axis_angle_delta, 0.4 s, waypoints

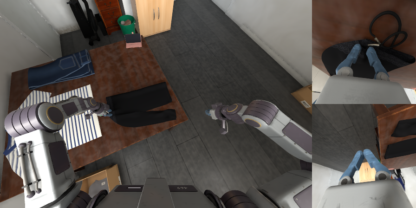R 384 -291 775, 32 12 -94, -33 94 0, 0. L 418 318 641, 2 -23 -97, 95 31 -5, 13. Base. Head 0 69. Camera 216 0 1324, 36 0 -93, 0 -100 0

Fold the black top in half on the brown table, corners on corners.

right position: 0.0 0.0 0.0
left position: 0.2 0.1 -0.1; rotation: -0.04 1.00 0.02 0.1; gripper: 0.7
base: 0.0 0.0 0.0
head: 0.1 0.0
